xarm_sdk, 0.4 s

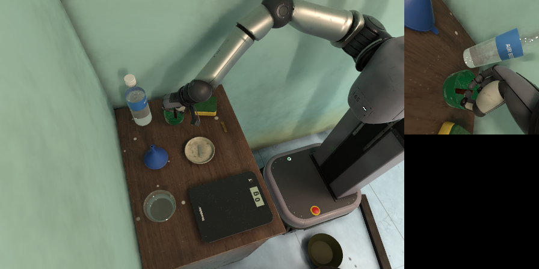R 637 -231 41, -11 -21 -97, 89 -45 0, 0, tips 15 29 91, 15 47 93, 5 37 57, -8 35 51. Camera 704 328 857, -14 -47 -87, -96 29 0
arm.set_servo_cartesian([636.9, -230.9, 40.6, -179.9, 13.5, 63.1])
arm.set_gripper_position(5)
arm.move_thumb(14.8, 28.9, 91.1)
arm.move_index(15.3, 47.3, 92.5)
arm.move_middle(5.3, 36.5, 56.6)
arm.move_ring(-8.2, 35.1, 50.6)

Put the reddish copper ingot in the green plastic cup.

arm.set_servo_cartesian([633.4, -230.1, 75.0, -179.8, 13.4, 62.7])
arm.set_gripper_position(206)
arm.move_thumb(13.7, 14.4, 91.0)
arm.move_index(13.3, 64.0, 91.4)
arm.move_middle(5.3, 36.6, 60.7)
arm.move_ring(-8.2, 34.1, 53.6)
